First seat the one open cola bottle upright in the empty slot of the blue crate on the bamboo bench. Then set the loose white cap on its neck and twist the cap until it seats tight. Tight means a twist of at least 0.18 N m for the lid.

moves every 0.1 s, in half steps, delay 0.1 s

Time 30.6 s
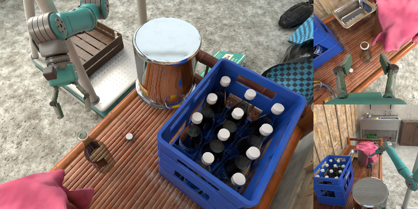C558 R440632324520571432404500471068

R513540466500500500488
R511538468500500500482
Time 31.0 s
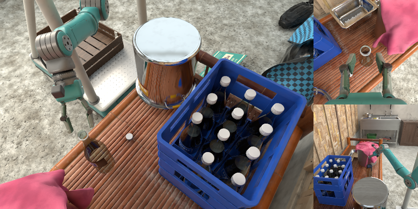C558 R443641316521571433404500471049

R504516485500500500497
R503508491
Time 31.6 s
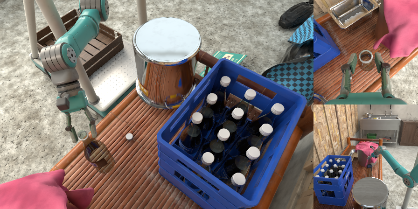C558 R444645313521571433404500471046

hold
hold
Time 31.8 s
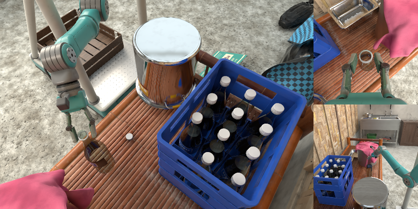C558 R444645313520571433404500471030

hold
hold
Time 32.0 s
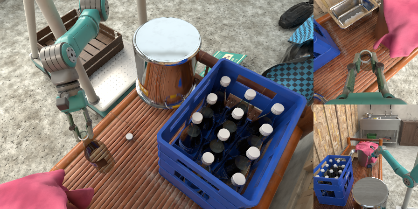C558 R444645313521571433404500471025

R498498500500500500494
hold
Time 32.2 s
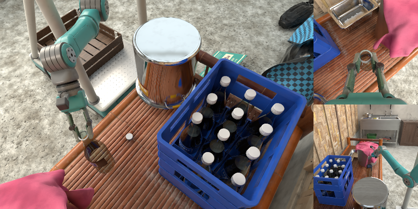C558 R444645313521571433404500471025

hold
R500498502
R500496502
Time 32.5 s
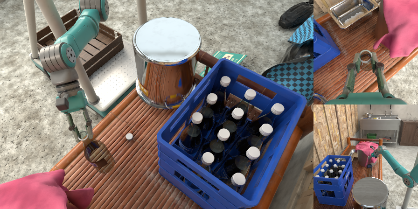C558 R444645313521571433404500471025

R502492502
R504484501
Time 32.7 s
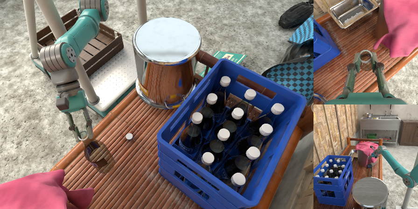C558 R444645313520571433404500471025

R508468501498498500500
R512454498498496500500
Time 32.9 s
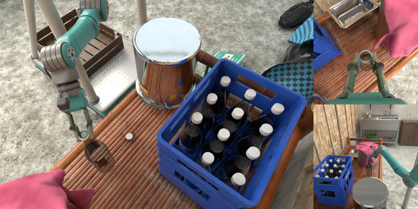C558 R445644313521572433404500471025

R516440499500494500500
R520430501498494500500
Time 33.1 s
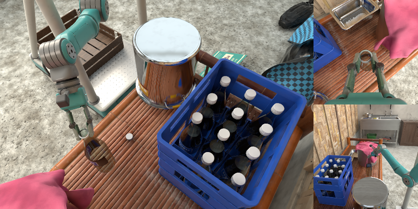C558 R447639313522572434405500469025

R524420500498494500500
R530408499500492500500
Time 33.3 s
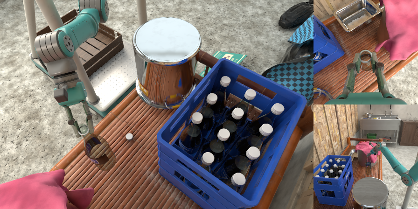C558 R449631313523572434406500467025

R532398499500490500500
R534394499498490500500
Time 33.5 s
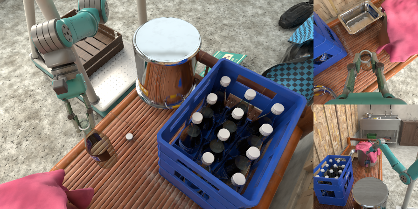C558 R453621313525572435407500464025

R536390498498490500500
R536390498498490500500
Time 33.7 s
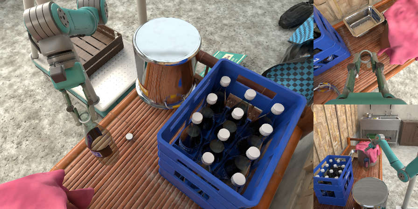C558 R457610312527572436408500460025

R534390499500490500500
R534390499498490498500
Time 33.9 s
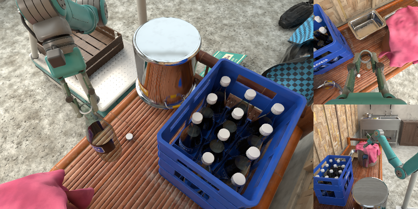C558 R461599312530572437410500457025

R536390498498490498500
R536390498498490500500
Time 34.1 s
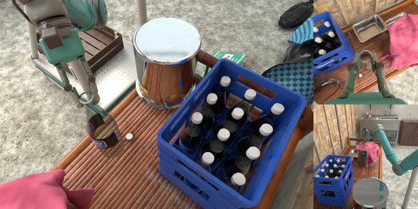C558 R464587312533572439411500454025

R536390498498490500500
R538396498498490500500
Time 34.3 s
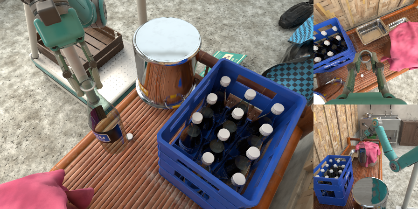C558 R469576311535572440413500450025

R540406500498490498500
R544416499498490498500
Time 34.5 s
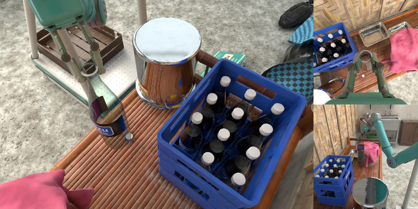C558 R473565311537572441415500447025

R553430500498488500500
R559442499498488500500
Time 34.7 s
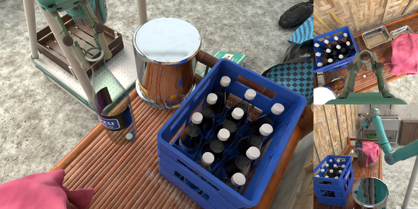C558 R478557310540572443417501444025

R564456498498488498500
R568466497498488498500
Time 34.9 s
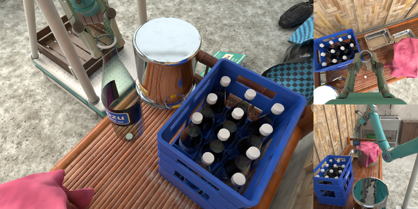C558 R485552310542572445420500440025

R575480498498486500500
R579490498500486500500
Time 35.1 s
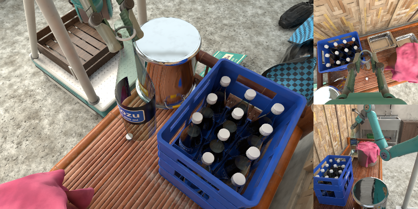C558 R493549309545571446423500436025

R577498498500486498500
R571500499498488498500
